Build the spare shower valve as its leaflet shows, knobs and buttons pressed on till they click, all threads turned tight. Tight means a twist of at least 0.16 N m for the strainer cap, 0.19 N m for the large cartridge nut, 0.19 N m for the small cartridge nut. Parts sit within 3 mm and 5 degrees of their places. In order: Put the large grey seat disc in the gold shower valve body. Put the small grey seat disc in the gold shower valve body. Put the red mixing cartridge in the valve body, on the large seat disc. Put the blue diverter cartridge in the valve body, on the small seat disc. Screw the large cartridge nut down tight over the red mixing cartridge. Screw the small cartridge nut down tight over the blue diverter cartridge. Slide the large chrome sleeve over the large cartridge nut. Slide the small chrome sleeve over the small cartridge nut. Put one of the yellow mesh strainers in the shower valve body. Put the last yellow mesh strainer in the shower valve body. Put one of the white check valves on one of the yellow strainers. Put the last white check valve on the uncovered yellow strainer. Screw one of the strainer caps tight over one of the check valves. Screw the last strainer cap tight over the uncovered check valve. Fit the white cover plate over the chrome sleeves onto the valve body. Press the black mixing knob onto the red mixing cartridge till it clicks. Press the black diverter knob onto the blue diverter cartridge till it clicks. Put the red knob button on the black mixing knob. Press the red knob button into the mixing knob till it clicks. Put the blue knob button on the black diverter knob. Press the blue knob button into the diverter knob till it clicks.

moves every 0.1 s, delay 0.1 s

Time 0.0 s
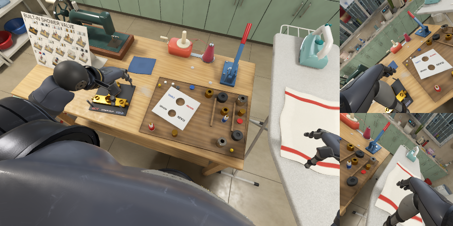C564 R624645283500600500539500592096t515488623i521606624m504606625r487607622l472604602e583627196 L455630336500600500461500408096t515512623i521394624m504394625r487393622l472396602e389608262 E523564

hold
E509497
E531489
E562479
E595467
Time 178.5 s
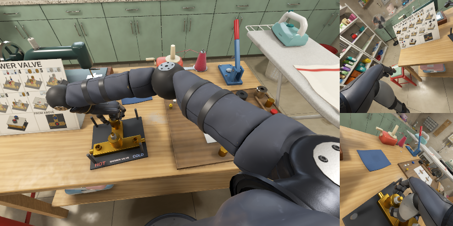C550 R443632351500600500576500565036t513521624i524571625m505572625r490543556l478542551e501570333 L370575227500600500565500424096t515512623i521394624m504394625r487393622l472396602e395584154 E470550

R501500499500454500500i500502500e529486519
R501500499499450499500m500501500
R500500499499449500500t500499500e537483518
R500500499500449500500t501499500r500499502l500499501
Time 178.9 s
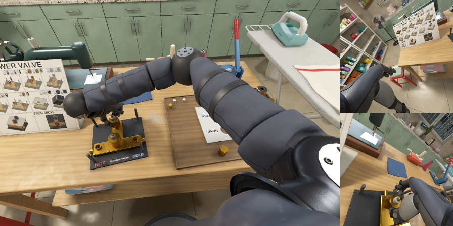C550 R443632351500600500517500598041t513518624i524574625m505575625r490543556l478542551e513564340 L370575227500600500565500424096t515512623i521394624m504394625r487393622l472396602e395584154 E470550

R501500499500449500500t501500500r500500503
R501500500499449500500t501500500i500501500m501500500r500498505l501498505e541492511
R501500500499449501500t501500500r500499503l501499504
R500499500499451501500r500497504l501498503e533490506
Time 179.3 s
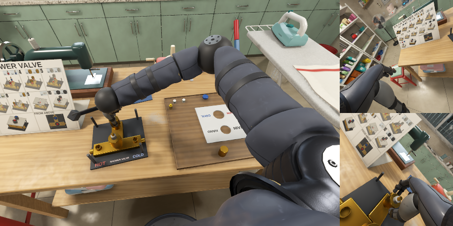C550 R443633350501600500443500582042t514518624i524574625m506575625r490542560l478540554e530559346 L370576227500600500565500424096t515512623i521394624m504394625r487393622l472396602e395585154 E470550

R500500500499454500500r500498504l500500504e520483502 Le499500500
R500500501499461501500e510480500
R499499502499469501500m500501500
R499498502500474501500r500501501l501500501
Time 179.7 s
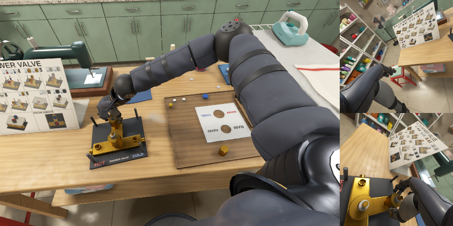C550 R443631350501600500405501532042t514518624i524575625m506575625r490539565l478539559e539551348 L370574227500600500565500424096t515512623i521394624m504394625r487393622l472396602e394583154 E470550

R500499502500475501500r500501501
R500500501500473500500e507525502
R499500501500471500500e505539501
R500501500500470500500e501542498
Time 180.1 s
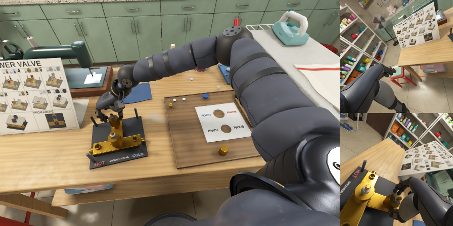C550 R443631350500600501400500493043t514518624i524575625m506576625r490540566l479539559e541555348 L370574227500600500565500424096t515512623i521394624m504394625r487393622l472396602e394584154 E470550

R501500500500467500500e494541495
R501500500500460500500
R501501500500453500500
R499500501500450500500
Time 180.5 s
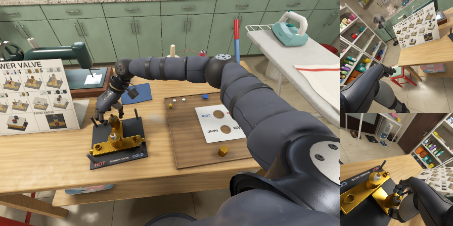C550 R443632350500600500419500442043t514518624i524575625m506576625r490540566l479539559e537572346 L370575227500600500565500424096t515512623i521394624m504394625r487393622l472396602e394584154 E470550

R499500500500449500500
R500500499500448500500e435492479
R500499500501454499500
R499498501501474499500
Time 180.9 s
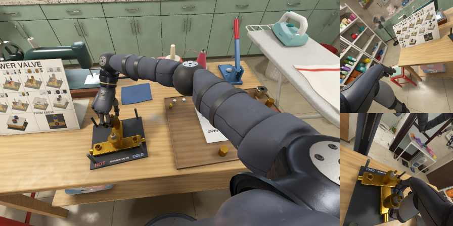C550 R443633350499600499472499404043t514518624i524575625m506576625r490540566l479539559e515573339 L370575227500600500565500424096t515512623i521394624m504394625r487393622l472396602e395584154 E470550

R500499501501491499500
hold
hold
hold
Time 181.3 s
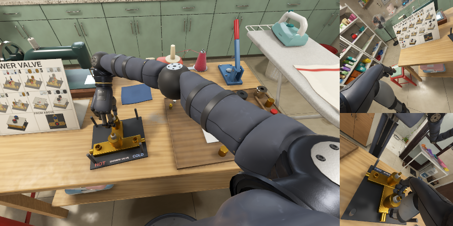C550 R443632350500600499496499400043t514518624i524575625m506576625r490540566l479539559e504572335 L370575227500600500565500424096t515512623i521394624m504394625r487393622l472396602e395584154 E470550

R499500499501502500500t501502500m500498500
R500500499501504500500t501505500i500496501m500495500
R501501500500504500500m500495500
R501501501500503500500t500504500i500495500m500495500
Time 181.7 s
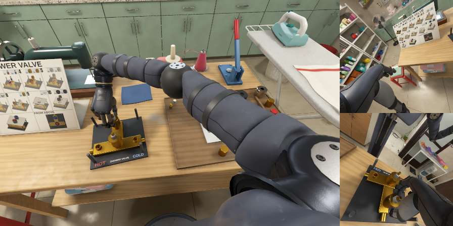C550 R443632351500600500492500400037t515521624i524573626m506572625r490540566l479539559e506572336 L370575227500600500565500424096t515512623i521394624m504394625r487393622l472396602e395584154 E470550

R500500500500505500500t500501500i500494500m500495500
R500500500500508500500t500499500i500498500m500499500
R500500500500515500500t501509498i499495499m500496498r500500499l500500499e520499510
R500500501500525500500t502520495i498491497m500492496r500500497l500500497
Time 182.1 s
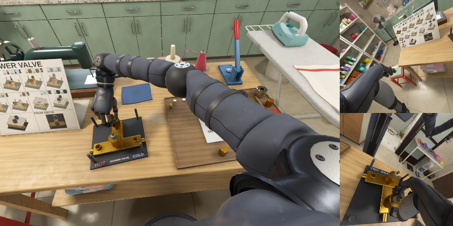C550 R443632350500600500482500402034t515521624i524570626m506570626r490540566l479539559e510572338 L370575227500600500565500424096t515512623i521394624m504394625r487393622l472396602e395584154 E470550

R501500501500537500500t503525493i498489496m500490496
R500500500500546501500t503525493i498487497m500489497r500500497l501500497e554499518
R500499500500550501500i498487497m500489497r500500497
R500499500500550501500l501501498
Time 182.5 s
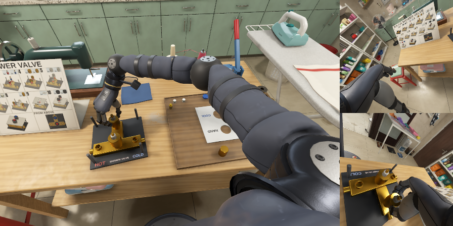C550 R443633350501600501431501428031t515523624i524569625m506569625r490540562l479539556e527572344 L370575227500600500565500424096t515512623i521394624m504394625r487393622l472396602e395584154 E470550

R500500500500543501500r500500497l500501498e532482507
R500500500500536501500
R500500500500533500500r500501497l500500498
R500500500500532500500
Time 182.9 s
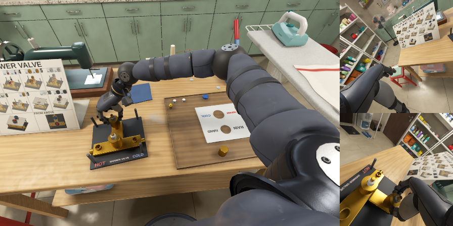C550 R443633351500600500402500481031t515523624i524569625m506569625r490540559l479540553e541566347 L370575227500600500565500424096t515512623i521394624m504394625r487393622l472396602e395584154 E470550

R500500499500531500500l500501498e502486501
R499500499500531500500
R499500500499532500500r500501499e498504500 Le499501501
R499500500500536500500
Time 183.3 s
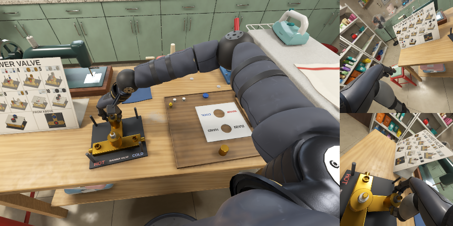C550 R443631350501600500404500527031t514523624i524569625m506569625r490541557l478541551e543558348 L370574227500600500565500424096t515512623i521394624m504394625r487393622l472396602e394583154 E470550

R499500500500541500500
R499500500500546500500t504525493r499501499
R498500500500550500500e468509495
R498500501501552500500
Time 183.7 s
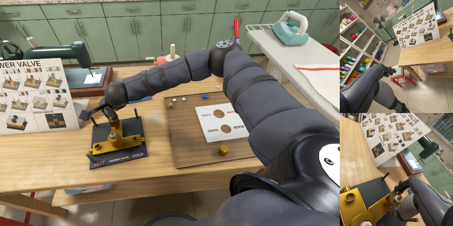C550 R443632350500600499438500578031t514523624i524569625m506569625r490542556l478541551e538563347 L370574227500600500565500424096t515512623i521394624m504394625r487393622l472396602e394584154 E470550

R498500501501552499500
R499500501500552499500e454512485
R499500501500553499500
R499500501500553499500
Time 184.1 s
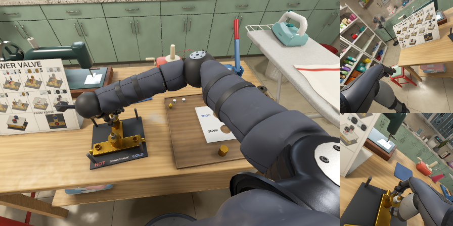C550 R443633351499600500510500600031t513523624i524568625m506568625r490542556l478541551e521568343 L370575227500600500565500424096t515512623i521394624m504394625r487393622l472396602e394584154 E470550

R499500501500552499500t507525492i499489497m499490496r500501500e460504479
R499500501500552499500e460495478
R499500501500551499500
R500499501500535500500
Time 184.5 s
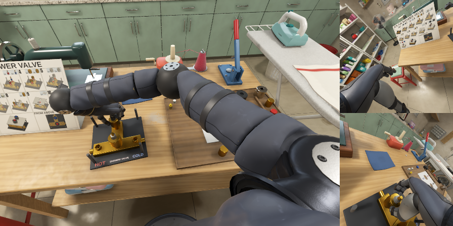C550 R443633351500600501570500571031t513523624i524568625m505569625r490543556l478541551e503571335 L370575227500600500565500424096t515512623i521394624m504394625r487393622l472396602e394584154 E470550

R500500501499515500500
hold
hold
R500499501499494500500t507521494i498490497m500490496
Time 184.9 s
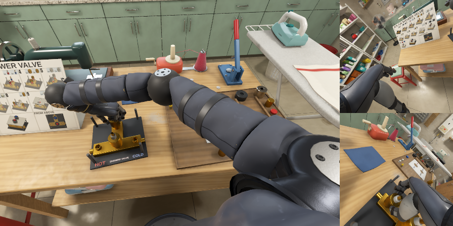C550 R443633351500600501589500546030t513524624i524569625m505570625r490543556l478541551e498573330 L370575227500600500565500424096t515512623i521394624m504394625r487393622l472396602e394584154 E470550

R500498501499488500500t503509499i499496499m500496499
R500498501500481500500t499499500i501500500m500501500e509493509
R500498501500473499500t498498500i500501500m500502500
R500499500499462499500t498498499i500503500m500503500
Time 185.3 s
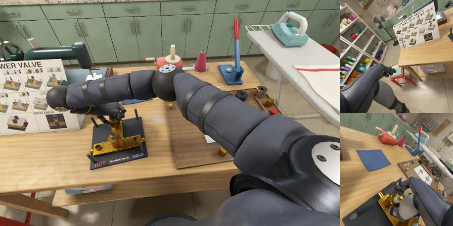C550 R443633351499600501576500565033t515522624i525569625m505571625r490543556l478541551e501571333 L370575227500600500565500424096t515512623i521394624m504394625r487393622l472396602e395584154 E470550

R500500499499454499500t499497500i500505500m500504500e529486519
R501500499499450500500t500497500i500505500m501504500r500498503l500499501
R501500500499449500500t501498500m501502500r500497504l501498505e539485519
R501500500499449500500r500498506
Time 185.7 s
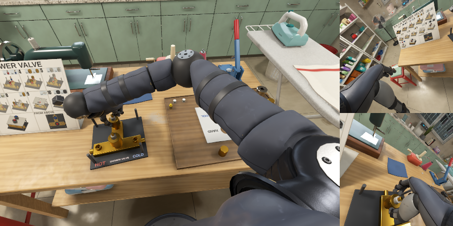C550 R442632351500600500517500599042t514518624i525574625m505575625r490542558l478541552e513566340 L370575227500600500565500424096t515512623i521394624m504394625r487393622l472396602e395584154 E470550

R501500499500449500500t501500500m501500500r500500504l500499503e542488514
R500500499500449500500i499500500r500500502l500500502
R500500500499449500500r500500502l500500502e538491508
R501500500499452500500r500500502
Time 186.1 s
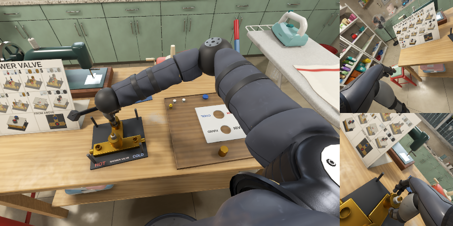C550 R442633350501600501443500582043t515518624i524575625m506575625r490540563l478539557e530561346 L370576227500600500565500424096t515512623i521394624m504394625r487393622l472396602e395584154 E470550

R501500500499454501500r500500502l501500502e522483503 Le500500499
R500500501499461501500r500500502
R499498502499469501500
R500499501499472500500r500500501l500500501
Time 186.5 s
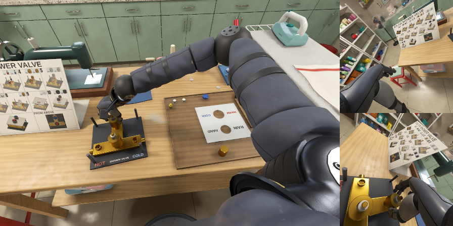C550 R443632350501600500405500532042t515518624i523575625m506575625r490540565l479539559e540554348 L370575227500600500565500424096t515512623i521394624m504394625r487393622l472396602e395584154 E470550

R500500501500473500500
R499500501500473501500
R499500501500472501500e503532500
R500500500500471500500e501540498
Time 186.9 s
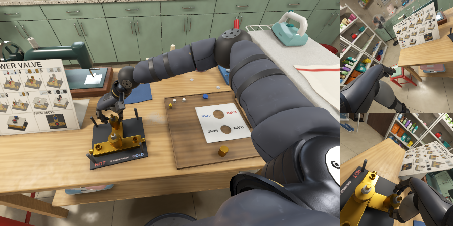C550 R443632350500600500400500497042t515518624i523575625m506575625r490540566l479539560e541556348 L370575227500600500565500424096t515512623i521394624m504394625r487393622l472396602e395584154 E470550

R501500500500468500500e494542495
R501500500500460500500
R501501500500453500500
R500500500500449500500
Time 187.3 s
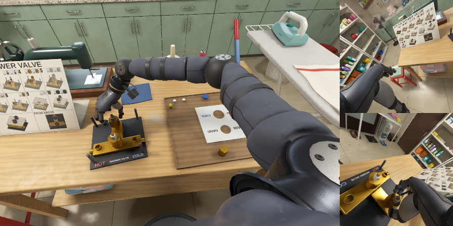C550 R443632350500600500419500442042t515518624i523575625m506575625r490540566l479539560e537572346 L370575227500600500565500424096t515512623i521394624m504394625r487393622l472396602e394584154 E470550

R499500500500448500500
R499500500501448500500
R500499500501455499500e439489475
R500499500501474499500
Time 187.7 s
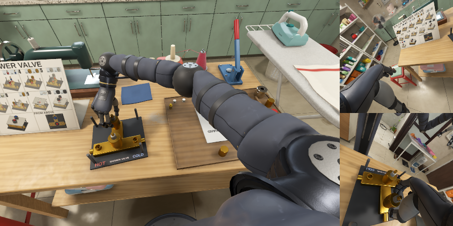C550 R443633350499600499473499404042t515518624i523575625m506575625r490540566l479539560e515574339 L370575227500600500565500424096t515512623i521394624m504394625r487393622l472396602e395584154 E470550

R500498501
hold
R502500502501500499500
R500500501
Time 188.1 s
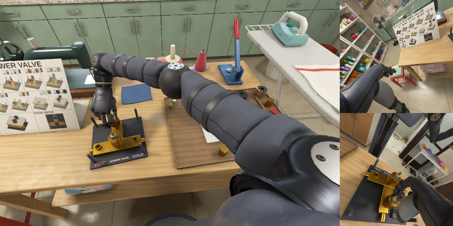C550 R443632350499600499495499400042t515518624i523575625m506575625r490540566l479539560e505572335 L370575227500600500565500424096t515512623i521394624m504394625r487393622l472396602e395584154 E470550

hold
hold
hold
hold
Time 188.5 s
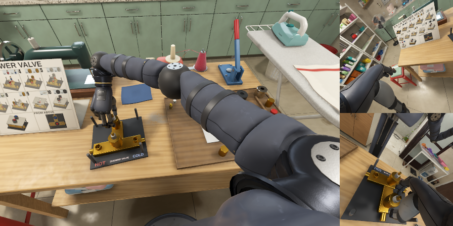C550 R443632351500600500495500400042t515518624i523575625m506575625r490540566l479539560e505572335 L370575227500600500565500424096t515512623i521394624m504394625r487393622l472396602e395584154 E470550

R501500500
hold
R501500500
hold
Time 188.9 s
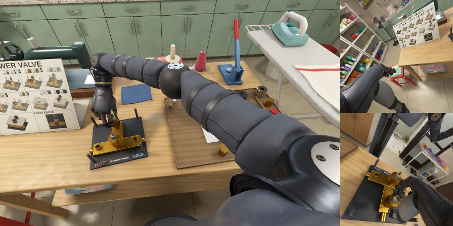C550 R443632351500600500495500400042t515518624i523575625m506575625r490540566l479539560e505572335 L370575227500600500565500424096t515512623i521394624m504394625r487393622l472396602e395584154 E470550

hold
R501500500500502500500t500501500i500498500m500498500
R501501500500504500500t500504500i500495500m500495500
R500501500500504500500m500495500
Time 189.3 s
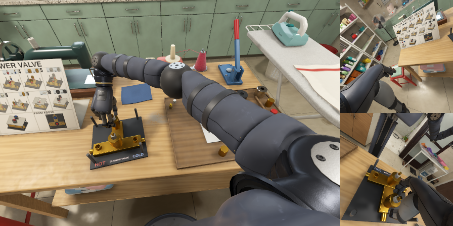C550 R444632351500600500493500400041t515518624i523574625m506574625r490540566l479539560e506572336 L370575227500600500565500424096t515512623i521394624m504394625r487393622l472396602e395584154 E470550

R500500500500503500500t500504500i500495500m500495500
R500500500500504500500t500503501i500495500m500501500
R500500500500507500500t500499501i500499500m500499500
R500500500500515500500t501509498i499496499m500494498r500500499l500500499
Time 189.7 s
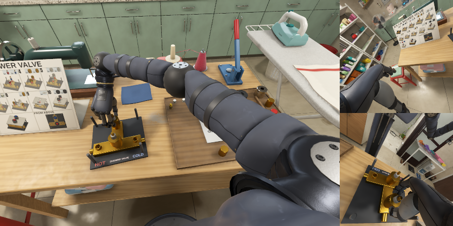C550 R443632350500600500487500401035t515521625i524570626m506572626r490540566l479539560e508572337 L370575227500600500565500424096t515512623i521394624m504394625r487393622l472396602e395584154 E470550

R500500500500525500500t502517496i499492498m499490497r500500497l501500497e533501514
R501500501500537501500t502515496i499493498m500493497
R501500501500547501500t502516496i499492498m500492498r500500497l501501497
R500500500500550501500t502518495i499490497m500491497r500500497l501500497e554498513
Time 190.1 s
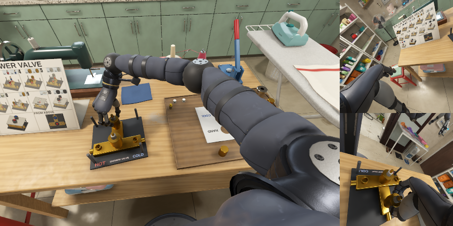C550 R443633350500600501446501416032t515523624i524570625m506570625r490540563l479539557e522573342 L370575227500600500565500424096t515512623i521394624m504394625r487393622l472396602e395584154 E470550

R500500500500549501500t503521494i498488497m499489496l500500498
R500500500500543501500t503523493i498488497m499488496r500500497l500500498e533481507
R500500500500537500500l500500498
R500500501500534500500r500501497l500501498e510473504
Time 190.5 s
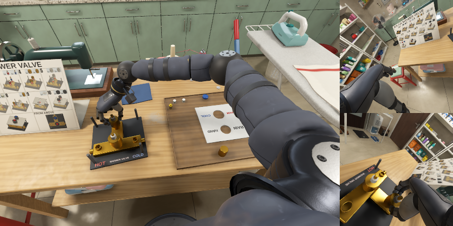C550 R443633350500600500405500469031t515524624i524569625m506570625r490540560l479540554e540570347 L370576227500600500565500424096t515512623i521394624m504394625r487393622l472396602e395584154 E470550

R500500501500533500500e506480502
R500500500500532500500e505493501 Le500501501
R500500500500532500500r500501498l500501499
R500500500500534500500
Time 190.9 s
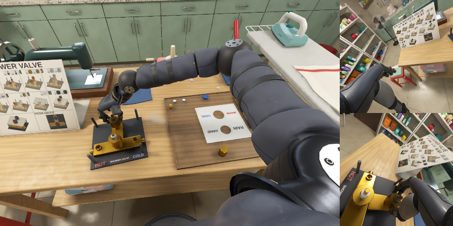C550 R443633350500600500401500517031t515524624i524569625m506569625r490541557l478540552e544562348 L370576227500600500565500424096t515512623i521394624m504394625r487393622l472396602e395584154 E470550

R500500501500538500500
R499500501500541500500t502522493m500489496r499502499l500501499
R499500501500546500500
R499500501500550500500e465511494
